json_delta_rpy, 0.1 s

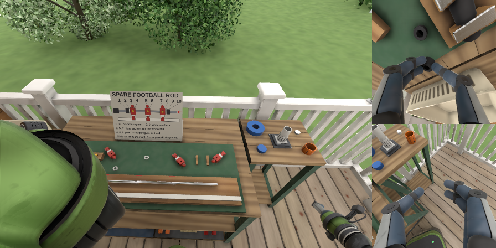R 499 -330 185, 67 -22 -71, -30 -95 0, 39, tips 0 -29 146, 12 28 147, -12 28 147. L 145 895 82, 5 20 -98, -97 25 0, 12, tips 0 4 143, 12 -23 146, -12 -28 146. Base. Head 29 47. Camera 101 39 837, 60 33 -73, 48 -88 0

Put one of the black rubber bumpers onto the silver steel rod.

{"right": {"grip": 0.32}, "left": {"position": {"x": -0.5, "y": 0.1, "z": 7.0}, "grip": 0.00}}
